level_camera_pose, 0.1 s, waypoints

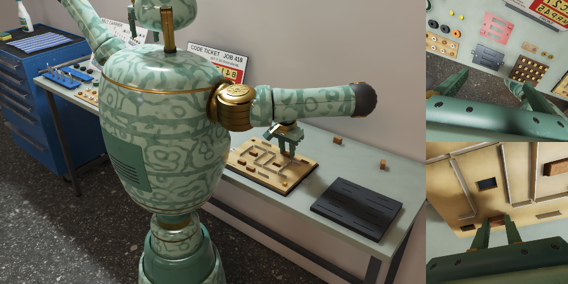R 244 776 1132, 13 98 14, -75 0 66, 29. L -295 458 1538, 0 100 0, 84 0 -54, 110. Base. Camera 1692, -2 54 84, 100 3 0
R561694533513598514425500566029 L426615634500600500584500446110 B500500500

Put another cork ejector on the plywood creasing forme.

R561695533513598514426500567019 L426614634500600500584500446110
